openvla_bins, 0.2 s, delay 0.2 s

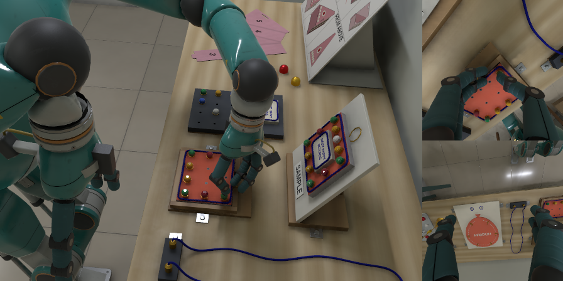R -150 101 589, -3 74 68, 15 -67 73, 126, tips 0 -75 146, 12 74 147, -12 74 147. L 40 87 942, -14 79 59, -77 30 -57, 15, tips 0 16 144, 12 -17 146, -12 -17 147. Base. Camera 744, 3 -73 -68

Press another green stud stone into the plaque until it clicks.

128 128 128 128 128 128 255 128 128 128 128 128 128 128 128 128 128 128 128 128 128 128 38 128 129 129 128 128 128 128 128 128 128 128 128
